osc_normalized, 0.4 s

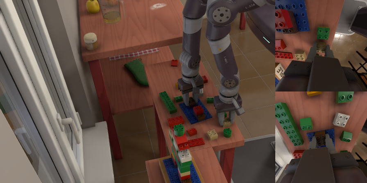R 390 -37 787, 0 0 -100, -99 -17 0, 30. L 286 106 781, 0 0 -100, -100 6 0, 30. Base. Camera 656 958 1759, -3 -75 -65, -98 15 -12

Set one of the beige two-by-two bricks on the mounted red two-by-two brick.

[-0.003, 0.005, 0.025, 0.000, 0.000, 0.000, 0.99, 0.000, 0.000, 0.000, 0.000, 0.000, 0.000, 1.00, 0.000, 0.000, 0.000]
